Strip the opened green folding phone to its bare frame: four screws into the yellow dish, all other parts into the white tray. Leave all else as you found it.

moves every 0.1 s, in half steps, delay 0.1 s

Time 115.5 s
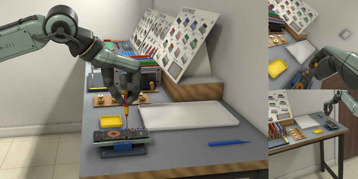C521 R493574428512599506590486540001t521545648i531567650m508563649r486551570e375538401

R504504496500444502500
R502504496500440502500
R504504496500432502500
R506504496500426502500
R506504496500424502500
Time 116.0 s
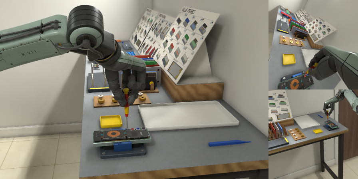C521 R493574427507599512553486584001t521545648i531567650m508563649r486551570e390535398

R506504498502426502500
R506504500502426502500
R506502500500428502500
R504504500500436502500
R504504502500442500500
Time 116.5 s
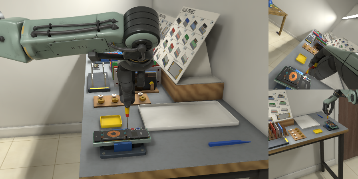C521 R495575427497599514487486598001t521545648i531567650m508563649r486551570e417522396

R504502502498444500500
R504502502498446502500
R502504504500452502500
R502502504500460500500
R500502502498476500500
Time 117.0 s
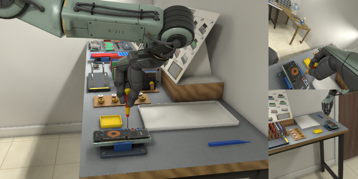C521 R495575427491599511443485581000t522545648i531567650m508563649r486551570e437505399

R500500500
R500494500500506500500
R500490500500516500500
R498490498500530500500t501503499i499494499
R496496498500542500500t501504499r500500501
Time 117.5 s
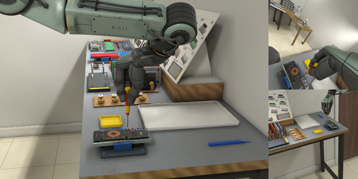C521 R495573427491599511444486582001t521545649i531567650m508563649r486551570e439503400

R494498498500548500500i499494498
R496496498500552500500t501506498i498493497
R496496498500558500500r500500499
R494496500502562500500
R492496500502564498500
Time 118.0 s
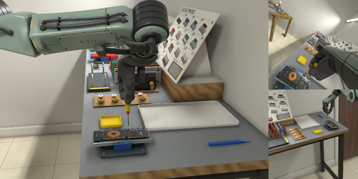C521 R495572427497599513490487599001t521545648i531566650m508563649r486551570e421519396

R492496500500570498500
R494498502500576500500
R494500504500578500500
R494500504500574498500
R496502504500570498500
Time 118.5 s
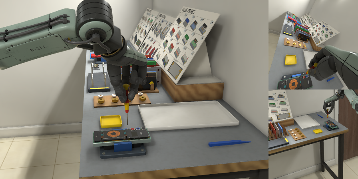C521 R493571427506599512555487582001t521545648i531566650m508563649r486551570e396533397

R496502504500568498500
R498502504498562498500
R498500504498556498500
R498500504498554498500
R498500504498552498500
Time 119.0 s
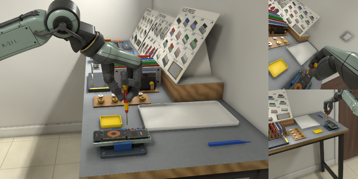C521 R493571428512599507592487537001t521545648i531566650m508563649r486551570e377538401

R500500506498552500500
R500502506498552500500
R500502504498552498500
R500500504498552500500
R502500506500556500500
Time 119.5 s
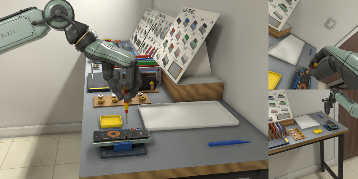C521 R492571428514599500598486488001t521545648i531566650m508563649r486551570e373538403

R504500506500560500500
R504500506498562500500
R504500506498568502500
R504500506498576502500
R506500506498580502500
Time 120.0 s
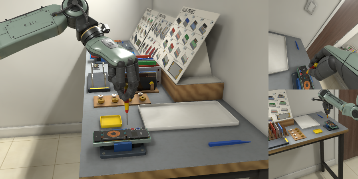C521 R493571429512599493574486434001t521545648i531566650m508563649r486551570e383536411

R506500506498580502500
R506498504500578504500
R506498502500566504500
R504500502498546504500
R500502502500526502500
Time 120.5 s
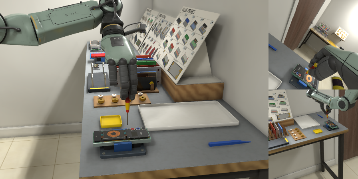C521 R494572430504599486515486402001t521545648i531566650m508563649r486551570e406525425

R500500500500510502500
hold
Rt501504499i499495498
Rr500500501
Rr500500502
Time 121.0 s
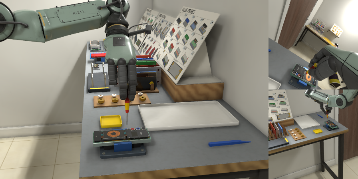C521 R494572430502599486507486401001t521545648i531566650m508563649r486551570e411522427

hold
R498504500502500498500
R498510498
R498514498502500498500
R500512500
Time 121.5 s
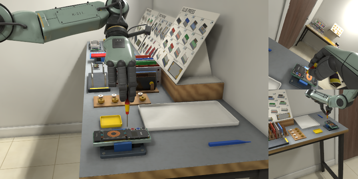C521 R494573430503599487507487401001t521545648i531566650m508563649r486551571e410522427

R500508500
hold
hold
hold
R500494500
R500486500
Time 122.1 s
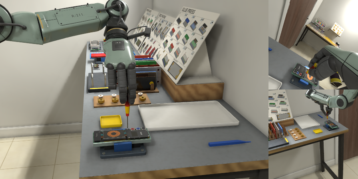C521 R494574430504599487507487401001t521545648i531566650m508563649r486551571e410523426

R500486500
R500490500
hold
hold
hold
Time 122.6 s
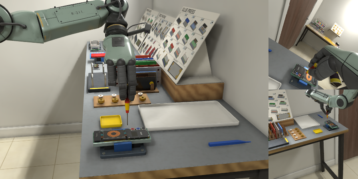C521 R494572430503599487507487401001t521545648i531566650m508563649r486551571e410523427

R492498506500480494500
R484498511500458490500
R474496513500444488500
R472494513500438486500t501505498
R467498527500438486500t502506498i498494498r500500499
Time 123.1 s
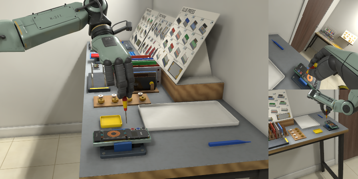C521 R491571433514599491538486409001t521545648i531566650m508563649r486551571e397530422

R460500557500442486500
R453502578500448486500r500500498
R451504586500452488500
R457512577500462492500
R472526555502478494500
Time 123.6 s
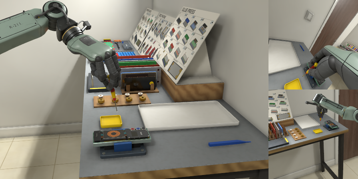C521 R480571451528596501576479438001t521545648i531567650m508563649r486551570e375537411

R485538534502490498500
R491542520502496500500t501505499
R496534512t501504499i499494498
R498516506i499495498r500500501
Rr500500502
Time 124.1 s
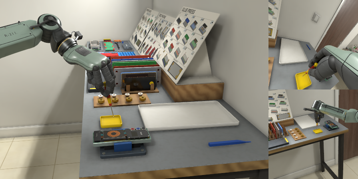C521 R476580458529596503580478444001t521545648i531567650m508563649r486551569e371538410

hold
hold
hold
R510512500
R518520499
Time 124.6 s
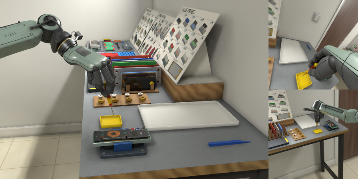C521 R476580458529596504580478444001t521545648i531567650m508563649r486551571e371538410

R520516499
R516508503
R514504502
R512500500
hold
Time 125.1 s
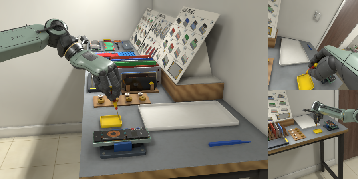C521 R481584458529596504580478444001t521545648i531567650m508563649r486551571e374537412

hold
R492494496
R480488491
R470484487
R467484483
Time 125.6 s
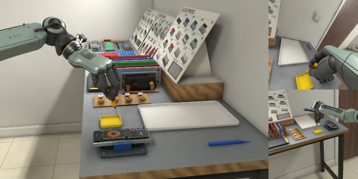C521 R479582457529596504580478444001t521545648i531567650m508563649r486551571e373538411

R480490487
R494498496
hold
hold
hold
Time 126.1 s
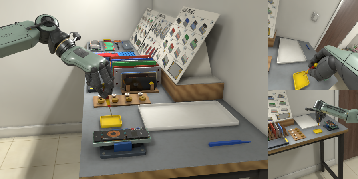C521 R475580455529596504580478444001t521545648i531567650m508563649r486551571e369538408

hold
R502478488
R509460474500502500500
R521458459500516504500
R532466443500532510500
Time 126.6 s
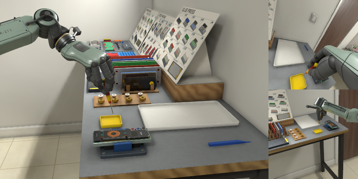C521 R477575451529596503579478442001t521545648i531567650m508563649r486551571e369538407

R542476431500548514500t501505498i498494498
R549490424497560516500t501506498r500500499
R555496418495566518500
R555498416497566518500t501506499r500500498
R549500424497564516500
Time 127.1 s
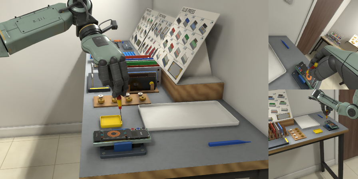C521 R489571431514599492543487410001t521545648i531567650m508563649r486551571e388534417

R542502433498562514500
R527504457498548510500
R511508484498532504500
R500506498498516500500
R500500500500506500500
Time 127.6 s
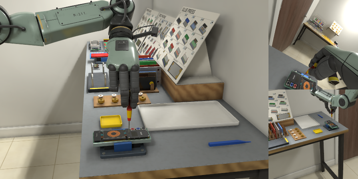C521 R496572419500599488501488401001t521545649i531567650m508563649r486550569e411523422

Rt501503499i499494498
R500500500r500500501
Rr500500502
hold
hold
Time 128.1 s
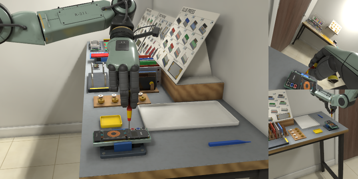C521 R496572419500599488500488401001t521545649i531567650m508563649r486550571e412523422

R498506500
R498514498500500498500
R500516498
R500512500
R500506500
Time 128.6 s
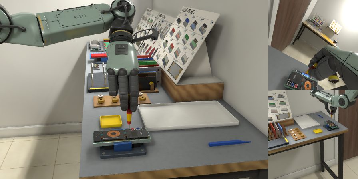C521 R496575418501599488500488401001t521545649i531566650m508563649r486551571e411523422

Rt501505499
hold
Rt501506498i498494498r500500499
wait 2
R498504500500478500500r500500499
R496504500500454500500
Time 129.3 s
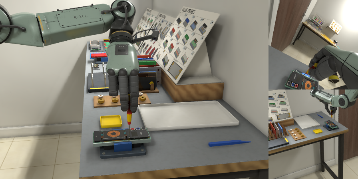C521 R496575418502599488502488401001t521545648i531567650m508563649r486550570e412523422

R492504498500438500500
R492504498500430500500
R492504496500426500500
R494504496500426498500
R496504496500428498500
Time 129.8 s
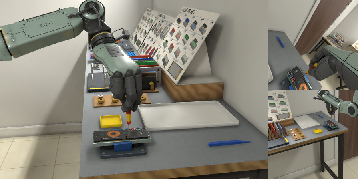C521 R495575418507599491559489420000t523545648i531567650m507562648r486550570e392533413

R496504494500430500500
R496506494500434500500
R496506494502438498500
R496506494502442498500
R498506494500444500500
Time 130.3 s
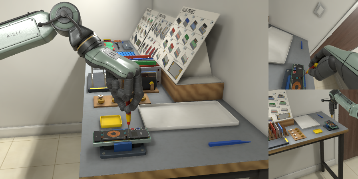C521 R494575417511599498595488470000t522545648i531567650m507562649r486550570e376538404

R500506496500446500500
R500506496500448500500
R500506494502448500500
R500506494502448500500
R500506496500446500500
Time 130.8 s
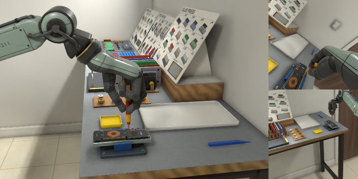C521 R494575416512599504597488520000t522545648i531567650m508562649r486550570e374538401

R502506496500442502500
R502506494500440502500
R504504494500434500500
R504504496502430500500
R504504496502428502500
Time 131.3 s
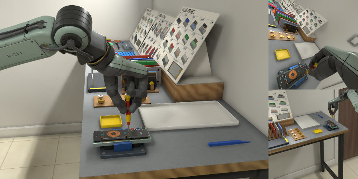C521 R495575416509599509571488570000t522545648i531567650m508563649r486550570e386536397

R506504496500426502500
R506504496500426502500
R506504498500426502500
R506504498500428502500
R506504500500430502500
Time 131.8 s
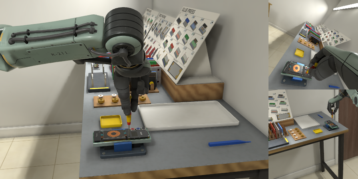C521 R496575415501599512510488599000t522545648i531567650m508563649r486550570e410526392

R504504500498434502500
R504504502498440502500
R504504502500444500500
R504504502500446500500
R502504502498460502500
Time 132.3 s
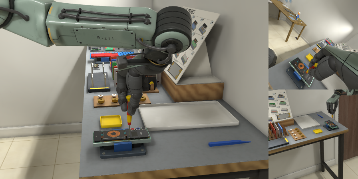C521 R497575415494599511454488588000t522545648i531567650m508563649r486550570e433509392

R500504502498482502500
R500500502498498500500
R498494500500506500500
R498490498500520500500
R498492498500538500500t500503500i499494499
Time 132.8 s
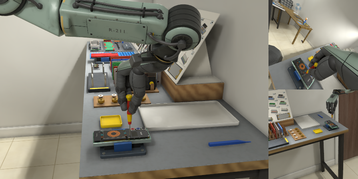C521 R497574416492599509447488584001t521545648i531567650m508563649r486550570e439503394

R494496498500548500500t500503499i499494498r500500501
R494496498500554500500t501505499
R494494500500560498500t501506498i498494497
R494496500500564498500r500500499
R494496500502566500500
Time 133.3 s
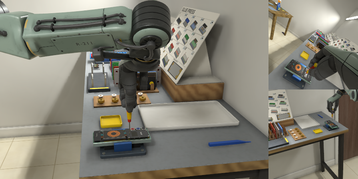C521 R496572415498599511493489599001t521545648i531566650m508563649r486551571e422519391

R494496502502572500500
R494498502500580498500
R494500502500582498500
R494500504500576498500
R496500504500570498500
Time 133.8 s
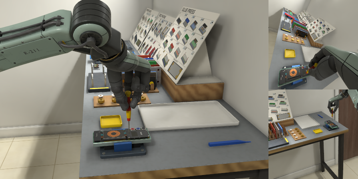C521 R495572415506599510560488579001t521545648i531567650m508563649r486550569e396533394

R498500504500568498500
R498502504498564500500
R498502504498558500500
R498500504498554498500
R498500504498554498500
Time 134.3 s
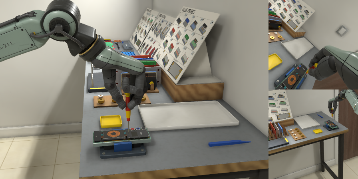C521 R494572416510599505595489531001t521545648i531567650m508563649r486550569e379537400

R500500506498554498500
R502500506498554498500
R500502504498554500500
R500500504498554500500
R502500506498558500500
